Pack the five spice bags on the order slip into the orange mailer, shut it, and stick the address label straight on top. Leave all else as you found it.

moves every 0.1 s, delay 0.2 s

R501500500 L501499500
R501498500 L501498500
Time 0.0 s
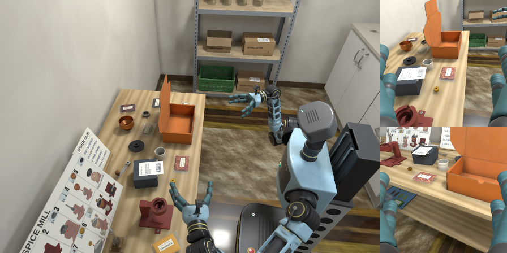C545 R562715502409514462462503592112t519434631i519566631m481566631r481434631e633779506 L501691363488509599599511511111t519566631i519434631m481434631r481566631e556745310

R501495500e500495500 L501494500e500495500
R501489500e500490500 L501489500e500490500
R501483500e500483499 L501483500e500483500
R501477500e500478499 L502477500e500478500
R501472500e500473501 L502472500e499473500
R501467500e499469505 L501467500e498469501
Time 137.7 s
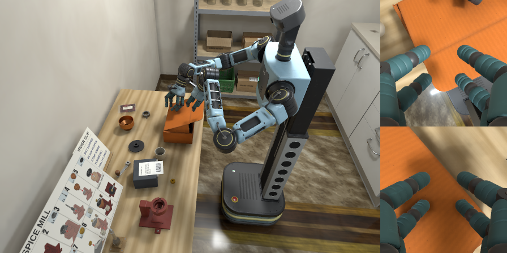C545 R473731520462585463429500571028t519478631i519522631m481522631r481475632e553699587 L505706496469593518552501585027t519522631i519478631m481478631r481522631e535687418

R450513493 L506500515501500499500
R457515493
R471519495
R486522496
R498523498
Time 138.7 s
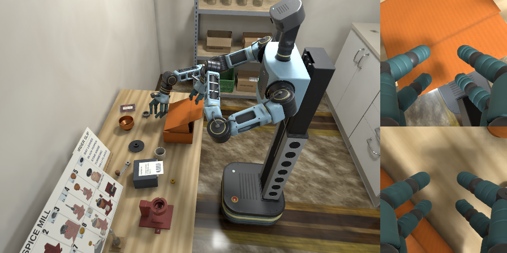C545 R452743517463585463429500571028t519478631i519522631m481522631r481478632e543693566 L508706507471594518552500585027t519522631i519478631m481478631r481522631e531685428

hold
R502500500
hold
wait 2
L505505500501500502500t500495500i500504500m500505500r500495500
L510512501502501503500
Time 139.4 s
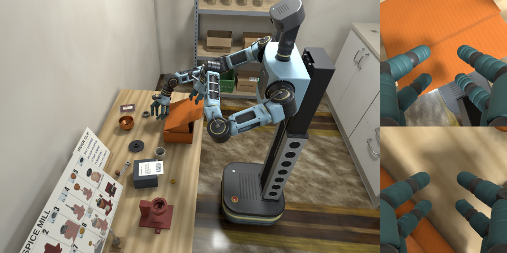C545 R453746517462585463429500571028t519478631i519522631m481522631r481478632e544694567 L508706507471594518552500585027t519522631i519478631m481478631r481522631e531685428

L517522502503502505500t500495500i500504500r500495500
L522529502504503506500t500495500i500504500m500505500r500495500
L525533502504504507500t500495500i500504500m500504500r500495500
L525536502505504508500t500495500i500504500m500504500r500495500
L524538501506505508500t500495500i500504500m500505500r500495500
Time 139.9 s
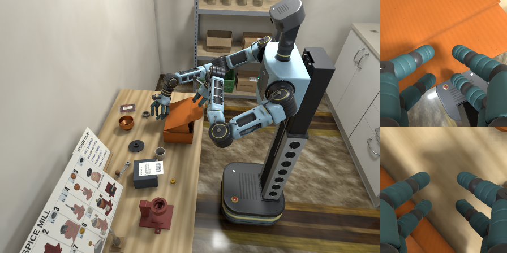C545 R453746517462585463429500571028t519478631i519522631m481522631r481478632e544694567 L513713508466591522554500584016t519515631i519483631m481484631r481516631e533689425

L521540499507505509500t500495500i500504500r500495500
L519541498507505509500t500495500i500504500m500505500r500495500e522516474
L516541498507505510500t500495500i500504500m500505500r500495500
L513541498508505510500t500495500i500504500m500505500r500495500
L510541498508506510500t500497500i500504500m500505500r500496500
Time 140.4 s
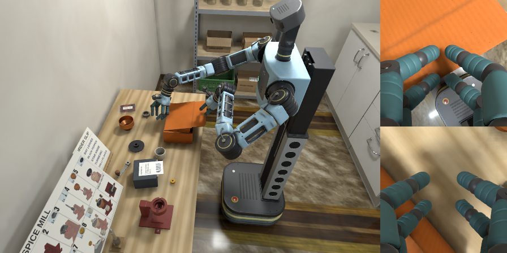C545 R453746517462585463429500571028t519478631i519522631m481522631r481478632e544694567 L521729508457584532559500581003t519508631i519488631m481489631r481509631e541697417

L508539498509505510500i500502501m500505500
L505536499509505511500t500494497i500508497m500509496r500491496
L501532499509504511500t500487493i500519490m500519490r500479489
L498530499509504511500t500485492i500522488m500521488r500476486
L495526500509504509500t500493496i500511494m500511494r500487493e523510488
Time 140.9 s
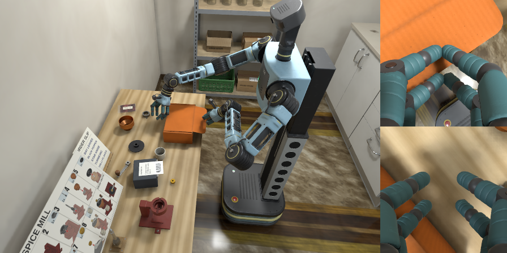C545 R453746517462585463429500571028t519478631i519522631m481522631r481478632e544694567 L524744508448573544564500577000t519504631i519492631m481495631r481506632e551703408

L492523500507503508500t500498499i500503498m500502498r500495497e519510492
Rr500500499 L489518500505502506500t500499499i500502499r500496497e515509496
L488514501504502505500e511507498
L488506501e507505499
L489498501t500498499i500502499m500503499r500496498e504503500
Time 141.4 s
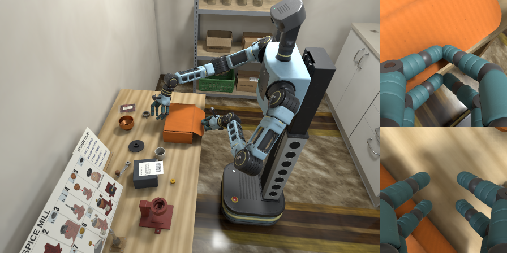C545 R453746517462585463429500571028t519478631i519522631m481522631r481478631e544694567 L521753508442561554568500573000t519505631i519493630m481493630r481506631e560707404

L490491501e499500501
L490486501i500501500e495497500
Rr500495502 L491481501e492494500
Rr500492502 L489477501t500498499m500501499e490492500
Rr500490503 L488475502i500501499e488491501
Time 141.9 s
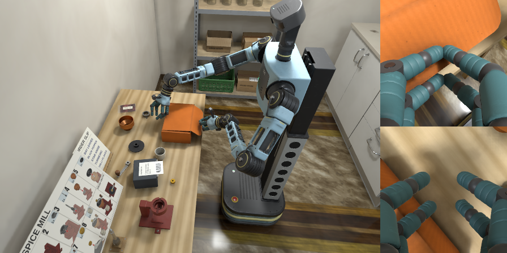C545 R452746517462585463429500571028t519478631i519522631m481522631r481484629e544694567 L518752508442559556569500573000t519505631i519493630m481494630r481507631e562708403

Rr500489502 L486473502499499500500r500495498e485490502
Rr500488502 L483473503497497497500
Rr500488502 L481474503494495494500r500496498
Rr500487502 L479477504491493490500t500498499
Rr500487502 L479481504489492487500i500499500m500501499
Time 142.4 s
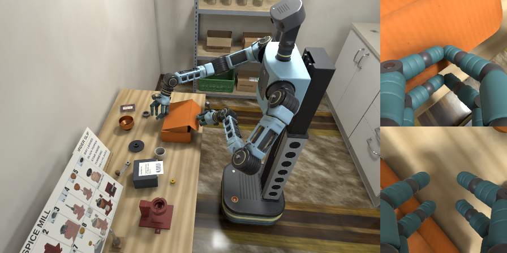C545 R452745517463585463429500571028t519478631i519522631m481522631r481483630e544694567 L514742508441561554567500574000t519506631i519493629m481494629r481507631e557705403

Rr500487502 L481488504488490485500t500498499i500499501
Rr500487502 L483495504487490484500
Rr500487502 L486499504489490486500t500498499i500498501
R503501499r500487501 L490501503491492488500
L493501502
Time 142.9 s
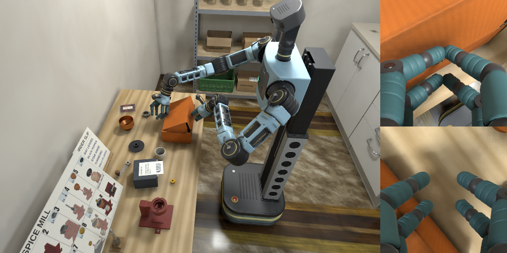C545 R452745517463585463429500571028t519478631i519522631m481522631r481479631e544694567 L507738509449577537558500581000t519507631i519494628m481492629r481506630e547702413

hold
Li500498501
hold
L499499500
Rr500491501
